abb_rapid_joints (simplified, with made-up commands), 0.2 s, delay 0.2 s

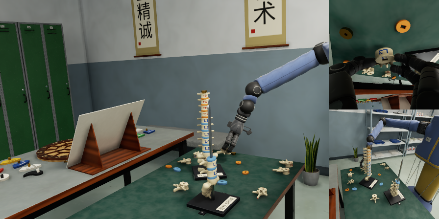R joints 92 59 -115 107 -39 -9 17, 797 -308 61, 36 31 -88, -48 87 11, 38, tips 0 -31 158, 15 32 160, -15 26 158. Torso joints 644. Base. Camera 55 1116 596, 62 -77 -18, -79 -61 -7
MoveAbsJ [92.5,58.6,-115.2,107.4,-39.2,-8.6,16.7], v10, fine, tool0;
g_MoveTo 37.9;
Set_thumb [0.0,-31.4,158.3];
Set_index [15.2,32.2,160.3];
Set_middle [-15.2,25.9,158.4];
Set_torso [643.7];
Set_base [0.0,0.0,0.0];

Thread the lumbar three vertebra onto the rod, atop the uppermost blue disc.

MoveAbsJ [98.1,57.7,-113.5,118.5,-48.7,-15.8,33.1], v300, fine, tool0;
g_MoveTo 23.3;
Set_thumb [0.0,-28.2,157.5];
Set_index [15.2,25.3,158.3];
Set_middle [-15.2,26.3,158.5];
